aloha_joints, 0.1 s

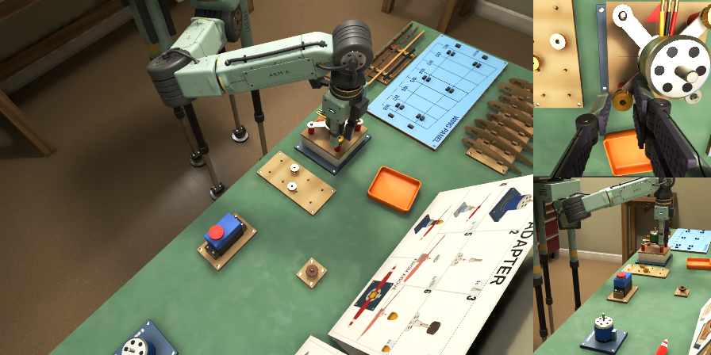R joints 47 106 -74 96 108 -104 40, 721 27 968, 0 0 -100, -22 97 0, 24. Torso joints 591. Camera 1095 -364 1648, -47 24 -85, 56 83 -8
[0.827, 1.851, -1.292, 1.669, 1.889, -1.807, 0.697, 0.20, 0.591]

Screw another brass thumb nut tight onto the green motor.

[0.825, 1.851, -1.294, 1.667, 1.889, -1.808, 0.170, 0.20, 0.591]
